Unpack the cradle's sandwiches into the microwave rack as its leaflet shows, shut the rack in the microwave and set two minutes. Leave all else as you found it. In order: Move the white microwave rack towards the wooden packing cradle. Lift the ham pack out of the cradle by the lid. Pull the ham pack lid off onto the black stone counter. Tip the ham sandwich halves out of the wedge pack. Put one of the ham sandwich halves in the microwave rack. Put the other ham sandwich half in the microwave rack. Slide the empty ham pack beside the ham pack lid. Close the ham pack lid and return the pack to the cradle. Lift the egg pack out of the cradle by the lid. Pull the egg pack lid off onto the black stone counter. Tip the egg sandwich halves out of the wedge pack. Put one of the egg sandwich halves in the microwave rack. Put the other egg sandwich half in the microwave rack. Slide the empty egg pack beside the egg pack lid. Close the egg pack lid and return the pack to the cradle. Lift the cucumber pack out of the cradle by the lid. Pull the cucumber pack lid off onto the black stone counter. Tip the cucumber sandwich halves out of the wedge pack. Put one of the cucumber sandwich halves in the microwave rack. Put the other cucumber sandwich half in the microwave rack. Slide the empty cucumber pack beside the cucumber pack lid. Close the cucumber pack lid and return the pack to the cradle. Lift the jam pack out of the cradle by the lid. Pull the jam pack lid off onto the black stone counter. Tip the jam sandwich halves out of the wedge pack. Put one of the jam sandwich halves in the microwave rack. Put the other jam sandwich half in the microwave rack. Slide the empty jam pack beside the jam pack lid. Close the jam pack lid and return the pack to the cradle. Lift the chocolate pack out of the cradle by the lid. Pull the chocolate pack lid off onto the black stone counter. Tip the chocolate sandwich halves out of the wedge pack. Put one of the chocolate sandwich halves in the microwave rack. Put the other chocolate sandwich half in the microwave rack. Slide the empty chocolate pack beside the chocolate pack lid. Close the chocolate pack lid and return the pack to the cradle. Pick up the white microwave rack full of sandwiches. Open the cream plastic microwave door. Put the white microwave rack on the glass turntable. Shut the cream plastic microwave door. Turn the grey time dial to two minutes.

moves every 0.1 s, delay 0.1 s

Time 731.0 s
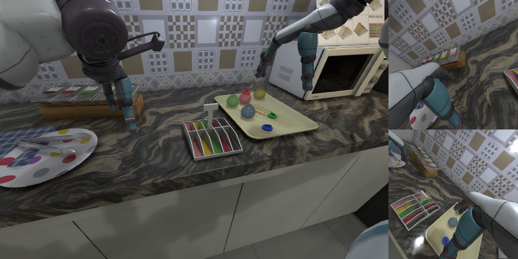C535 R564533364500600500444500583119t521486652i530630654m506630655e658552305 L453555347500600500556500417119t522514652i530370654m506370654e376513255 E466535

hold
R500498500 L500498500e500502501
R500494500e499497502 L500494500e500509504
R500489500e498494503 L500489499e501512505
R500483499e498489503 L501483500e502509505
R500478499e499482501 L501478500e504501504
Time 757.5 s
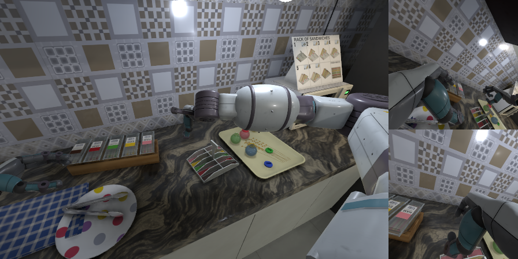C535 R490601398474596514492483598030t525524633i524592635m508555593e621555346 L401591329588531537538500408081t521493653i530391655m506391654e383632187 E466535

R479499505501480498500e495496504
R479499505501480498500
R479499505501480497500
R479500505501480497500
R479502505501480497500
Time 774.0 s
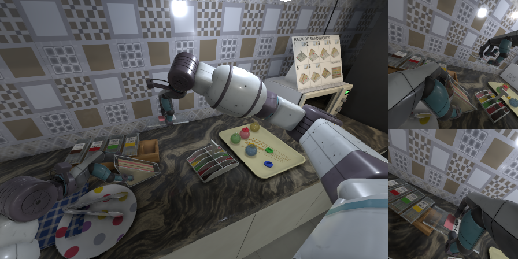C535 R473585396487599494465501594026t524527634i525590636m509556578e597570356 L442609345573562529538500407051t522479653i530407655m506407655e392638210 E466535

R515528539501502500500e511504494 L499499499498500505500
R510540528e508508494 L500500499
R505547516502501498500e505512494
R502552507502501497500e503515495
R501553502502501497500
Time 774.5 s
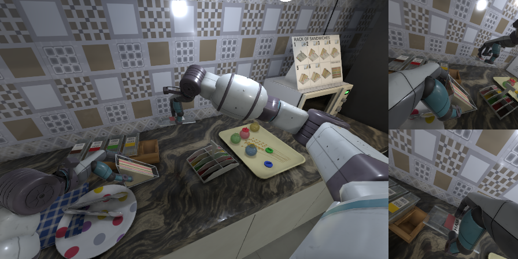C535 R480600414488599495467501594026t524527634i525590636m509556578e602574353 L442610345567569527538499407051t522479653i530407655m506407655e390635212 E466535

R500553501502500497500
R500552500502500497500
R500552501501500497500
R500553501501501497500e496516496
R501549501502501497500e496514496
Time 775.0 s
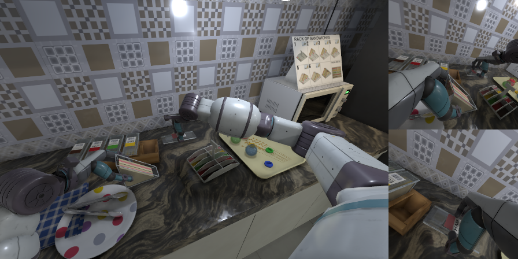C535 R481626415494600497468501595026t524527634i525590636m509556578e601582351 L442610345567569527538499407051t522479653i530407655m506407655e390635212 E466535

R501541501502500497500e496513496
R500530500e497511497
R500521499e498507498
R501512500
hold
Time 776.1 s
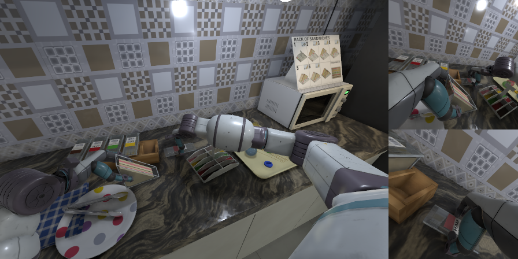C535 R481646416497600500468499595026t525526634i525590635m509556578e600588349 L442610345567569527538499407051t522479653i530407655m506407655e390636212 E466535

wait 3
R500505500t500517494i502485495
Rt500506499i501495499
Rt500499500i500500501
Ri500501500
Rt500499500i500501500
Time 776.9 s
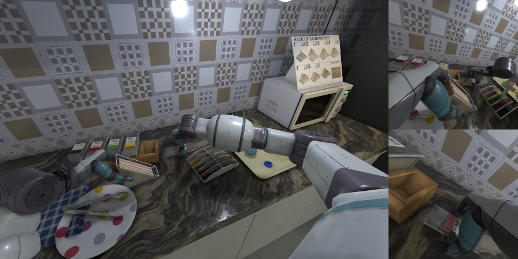C535 R481646416497600500468499595027t524526634i525590635m509556578e599589349 L442610346567569527538499407051t522479653i530407655m506407655e390635213 E466535

Rt500499500i500501500
Rt500497502i499503502
Rt500496502
R501502500i499503502
R501497500t500497502i499503502
R501489500t500497502i499503502
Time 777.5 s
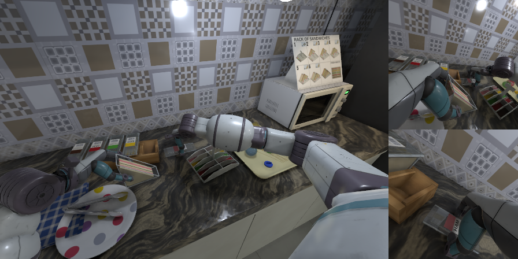C535 R481646416497600499468500595031t524523635i524592636m509556578e599588349 L442610346567569527538499407051t522479653i530407655m506407655e390635213 E466535

R500476500
R500467500t500501499i500500499m500499506
R500471500t500502498i500499499m500499507
R500482500m500500507
R500491500t500501499i500499500m500500508
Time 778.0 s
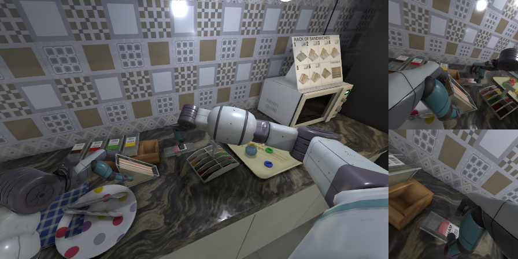C535 R481634416497600499468500595032t524522635i524594636m509555584e600585351 L442610346567569527538499407051t522479653i530407655m506407655e390635213 E466535

R499494501m500500507
R499497500m500499506
Rm500500503 Lt504461489i499526494m501514496
hold
hold
hold
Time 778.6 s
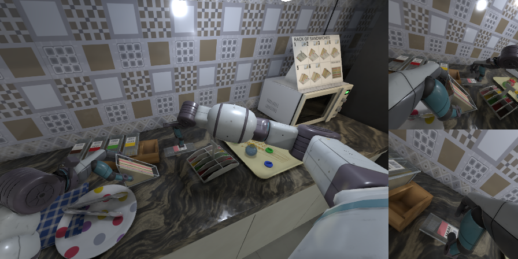C535 R481632416497600499468500595031t524523635i524593636m509554593e600584351 L442610345567569527538499407051t522478653i530406655m506407655e390635213 E466535

Rt500498504i499504506
Rt500489514i497515515
Rt501475518i497528516
Rt500468513i499526510
Ri501519501
Rt497488499
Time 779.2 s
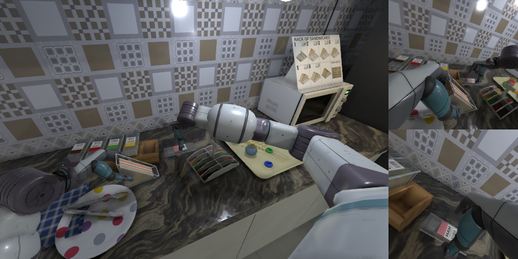C535 R481632416498600499468500595068t525499653i521621654m509555593e600584351 L442610345567569527538499407051t522478653i530406655m506407655e390635213 E466535

Rt497495499i500504499
hold
hold
hold
hold
hold
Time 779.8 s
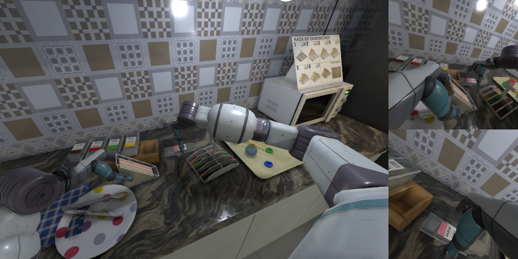C535 R481632416498600499468500595086t521486652i521630653m509555593e600584351 L442610345567569527538499407051t522478653i530406655m506407655e390635213 E466535

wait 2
R502490501499500504500t500508501i500490502
R504478502497500509500t500511502i500487502e515489497
R507465503495500514500t500513501i500486501e523483495
R508458501494500517500t500512500i500489500
R507456492494500519500t500511500i500489500
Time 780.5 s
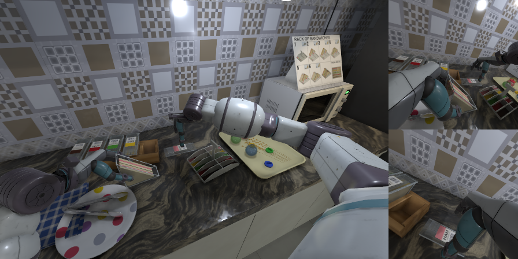C535 R482622416484599494468500595066t522498653i521615654m509555593e605580350 L442610345567569527538499407051t522478653i530406655m506407655e390635213 E466535

R504458481494500519500t500510500i500489500
R499468466494500516500t500510500i500489500
R495479453495500512500t500511500i500489500
R492487445497499509500t500510500i500489500
R491489443497499507500t500510500i501489500
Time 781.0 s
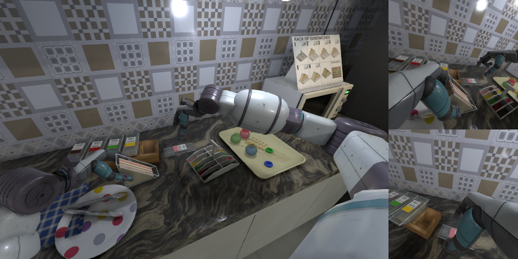C535 R481605400459590487468500595041t522515653i521598654m509555593e619574343 L442610345567569527538499407051t522478653i530406655m506407655e390635213 E466535

R491491443497499506500t500509500i501489500e516492491
R491491443497500507500t500509500i501489500e513492492
R492491443497500507500t500510500i501489500
R492491445497499506500t500510500i501489500
R493493456498499505500t500510500i501490500
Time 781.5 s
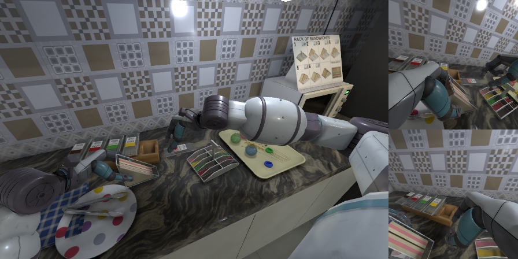C535 R476600372448584484468499595019t521529653i523581655m509555593e626571339 L442610345567569527538499407051t522478653i530406655m506407655e390635213 E466535

R495495469498499504500t500511500i501496500
R497497482t500508500i500499500
R499498491t500507498i501492498m500500499
R499500497t500501500i500499500m500499500
Rt500502500i500499501m500499500
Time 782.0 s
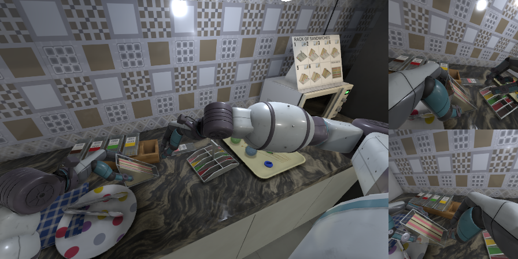C535 R474598359445581482468499595000t522542653i524571654m509555593e628571337 L442610345567569527538499407051t522478653i530406655m506407655e390635213 E466535

Rt501507498i501495498m500500499
Rt502522492i503480492m500500496
Rt499500500i500501500m500501500
Rt500503500i501497500m500500499
Rt500498501i500502501m500500496
Rt500501500i500498500m500500496
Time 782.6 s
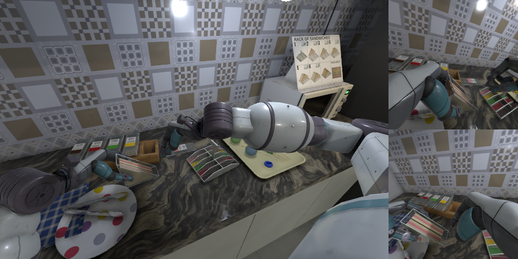C535 R474598359445581481467500595000t522548652i525567653m509554591e627571337 L442610345567569527538499407051t522478653i530406655m506407655e390635213 E466535

R500501499500500501500t499495502i498507502m500500503
R496505497498501504500
R492510496496501507500i499505501 L500498500499500501500
R491513495496500508500t500499500 L500491500497500507500
R492512496497500508500 L500483500494500514500
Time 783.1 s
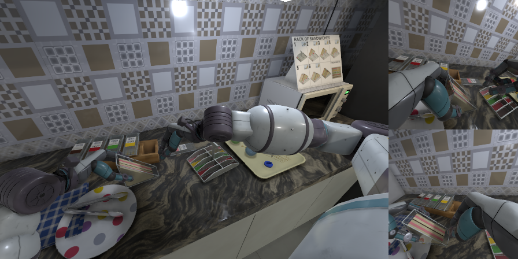C535 R472600358441578480468501595000t521544653i524572655m509554592e628573337 L442610345567570527538499407051t522478653i530406655m506407655e390635213 E466535

R494508497498500506500 L502478501493500518500
R497505499498500503500 L504478501492500519500
L505478502492501519500
R500500500 L506478503492501519500
L507479503492500518500
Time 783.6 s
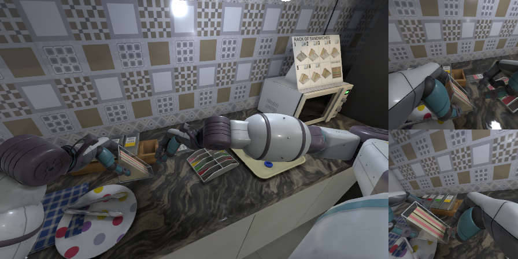C535 R469604357435572477468502595000t521544653i524572655m509554593e628576335 L442601345544588517538499408051t522478653i530406655m506407655e382621230 E466535

L508481503492500517500
L506487502495500511500
L502494501498500505500
hold
L498500499500500499500
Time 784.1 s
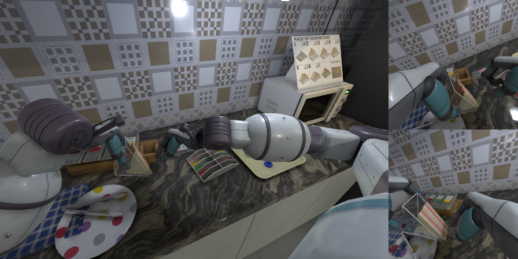C535 R469604357435572477468502595000t521544653i524572655m509554593e628576335 L444594346523597508538499408051t522478653i530406655m506407655e380608246 E466535

R499499499502500498500 L497506499502501493500
R499499499503500495500 L495513498505501487500
R498499499503500492500 L493518497507500484500
R497498499503500492500 L493518497507500484500
R498499499503500492500 L494518497507500484500
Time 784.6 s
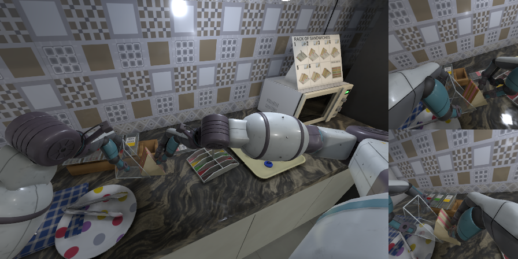C535 R469603357439576479468501595000t521544653i524572655m509554593e626577337 L443598346536592513538498407051t522478653i530406655m506407655e381616237 E466535

R499499500503500492500 L496518498507500484500
R499499500504500492500e485503510 L497518499507499483500
R498499499504500492500 L498518499507499483500
R498499499503500492500 L499520499507500483500
R498498499503500492500 L500518500507500485500
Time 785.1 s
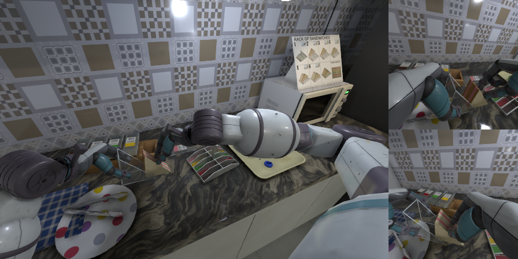C535 R469603357450585484468499595000t521543653i524572655m509554593e619579342 L442606345560577523537498407051t522478653i530406655m506407655e387631219 E466535

R500499500 L500512500505499490500
R501498501
hold
R501499500
hold
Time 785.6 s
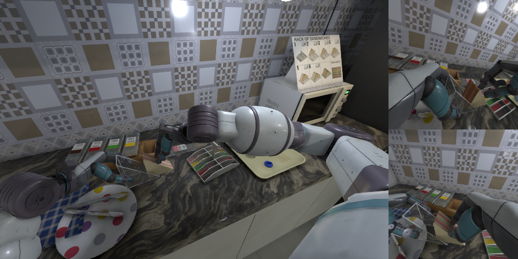C535 R469602357456589486468499595000t521543653i524572655m509554593e615579344 L442611345570566528538499407051t522478653i530406655m506407655e392637211 E466535

hold
hold
hold
hold
hold
R499501503500500499500t501498500i500502500
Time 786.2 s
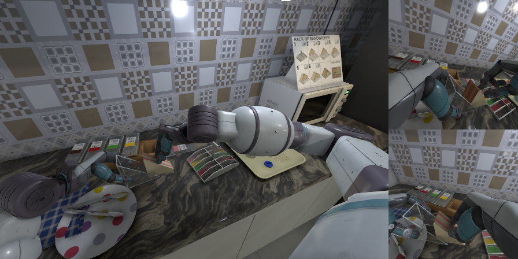C535 R469602357456589486468499595000t521543653i524572655m509554593e615579344 L442611345570566528538499407051t522478653i530406655m506407655e392637211 E466535

R497501507499499499500t500495500i499506500
R496501509t500491500i499509500
R497501510499500499500t500488500i499511500
R498501507499500499500t501488500i499509500
R497500505t500493500
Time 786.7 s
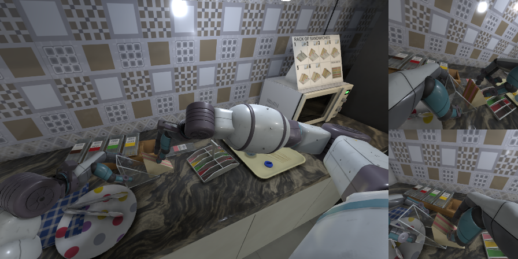C535 R468603360458589484467501595015t521533653i523583655m509554593e614580345 L442611345570566528538499407051t522478653i530406655m506407655e392637211 E466535

R494500500t500499500
R490500496
R487500494
R486500494 Lt502462489
R486500495e484505507
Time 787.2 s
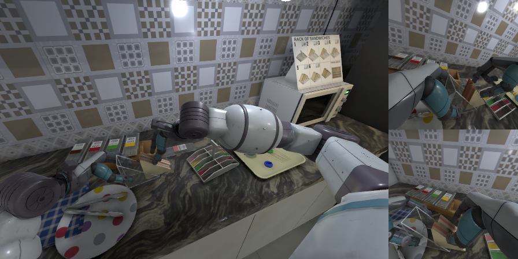C535 R463603360458589484467501594021t521529653i523586655m509554593e609582347 L442611345570566528538499407051t522478653i530406655m506407655e392637211 E466535

R488500495t501502500
R494500497
hold
R501500500
R501500500t501502499
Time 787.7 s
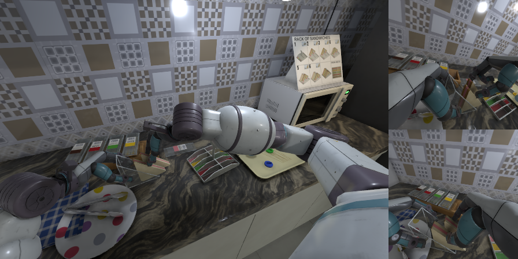C535 R460603358458589484467501594021t521529654i523586655m509554593e604584349 L442611345570566528538499408051t522478653i530406655m506407655e392637211 E466535

hold
Rt500502499
Rt500502500
hold
Rt500499500i500496500
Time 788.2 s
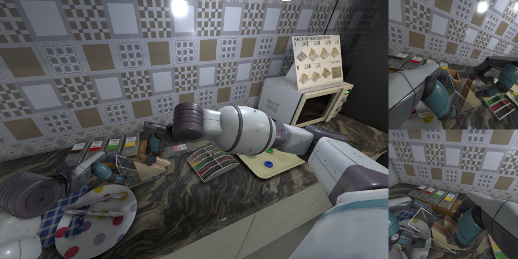C535 R460603358458589484467501594020t522530653i523586655m509554593e604584349 L442611345570566528538499407051t522478653i530406655m506407655e392637211 E466535

Ri501495500
hold
Rt500501500i500499500
Rt500506500i500496499m500500498
Rt500509499i500494498m500499496
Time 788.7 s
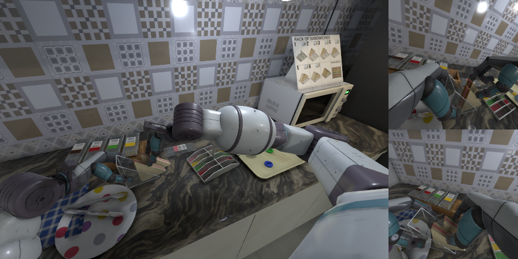C535 R460603358458589484467501594020t521528653i523583655m509554593e604584349 L442611345570566528538499407051t521479653i530407655m506407655e392637211 E466535

hold
Rm500500496
Rm500500496
Rt501506499m500500496
R500500500500500500500m500500496
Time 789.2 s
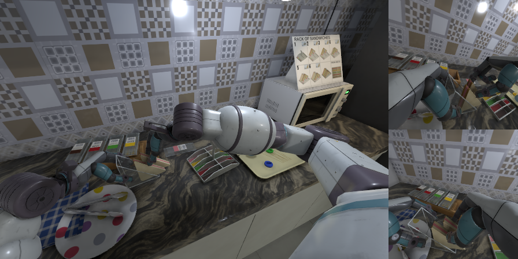C535 R460603358458589484467502594015t521532653i523580654m509554587e604584349 L442611345570566528538499408051t521478653i530406655m506407655e392638211 E466535

Rm500500496
Rm500500496
Rm500500496
Rm500501497
hold
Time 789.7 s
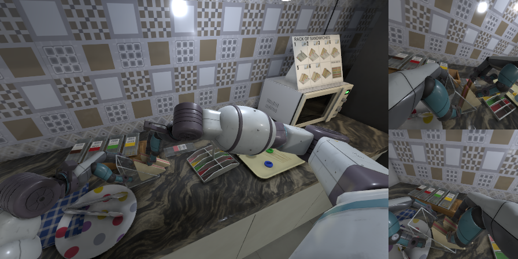C535 R460603358458589484467502594014t521532653i523580654m509554580e604584349 L442611345570566528538499408051t521478653i530406655m506407655e392638211 E466535

Rm500502499
Rm500501499
hold
hold
hold
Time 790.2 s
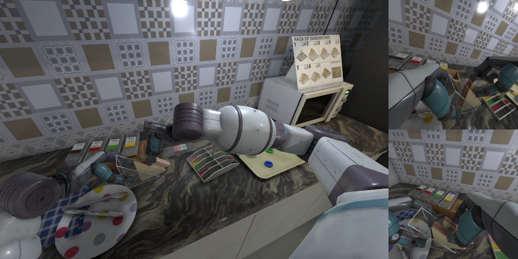C535 R460603358458589484467502594015t522532653i523580654m509556579e604584349 L442611345570566528538499408051t521478653i530406655m506407655e392638211 E466535

hold
hold
hold
hold
hold
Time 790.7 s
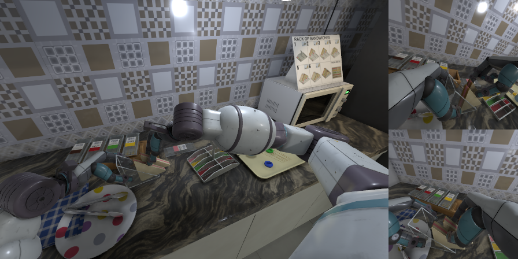C535 R460603358458589484467502594015t522532653i523580654m509556579e604584349 L442611345570566528538499408051t521478653i530406655m506407655e392637211 E466535

hold
Lt504461490
hold
hold
hold
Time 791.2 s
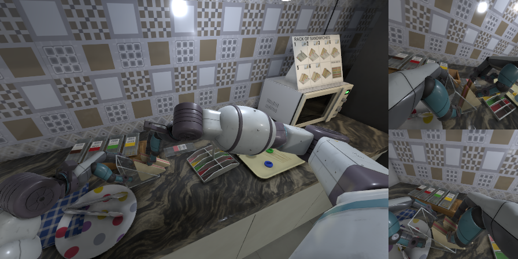C535 R460603358458589484467502594015t522532653i523580654m509556579e604584349 L442611345570566528538499407051t522479653i530407655m506407655e392638211 E466535

hold
hold
hold
hold
hold
